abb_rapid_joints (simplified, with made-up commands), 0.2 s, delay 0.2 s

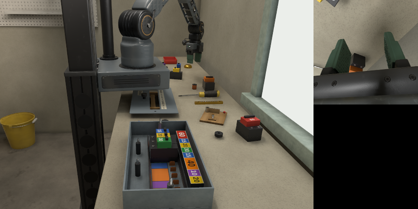R joints -43 46 91 -1 43 -78, 433 340 120, 0 -1 -100, 86 52 0, 58. Torso joints 577. Base. Camera -51 -1037 404, 17 91 -37, 98 -18 1
MoveAbsJ [-42.6,46.2,91.2,-0.7,42.7,-78.0], v10, fine, tool0;
g_MoveTo 58.4;
Set_torso [576.7];
Set_base [0.0,0.0,0.0];

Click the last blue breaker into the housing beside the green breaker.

MoveAbsJ [-53.2,56.1,71.7,0.0,52.0,-95.6], v400, fine, tool0;
